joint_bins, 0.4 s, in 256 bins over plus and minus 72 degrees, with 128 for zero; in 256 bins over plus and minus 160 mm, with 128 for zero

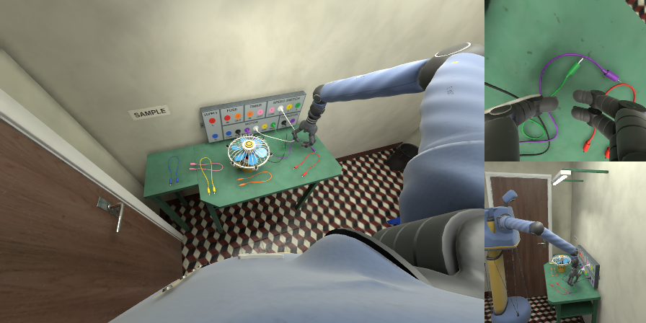R joints 95 52 -133 77 -52 16 -100, 790 -573 49, -3 9 -100, -79 -61 -3, 21, tips 0 -22 158, 15 21 160, -15 21 160. Torso joints 862. Base. Head -12 53. Camera 130 -25 849, 59 -13 -80, -22 -98 0

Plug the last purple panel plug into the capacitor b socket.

122 132 137 124 120 121 60 35 128 128 128 128 128 128 128 128 128 133 128 128 128 128 128
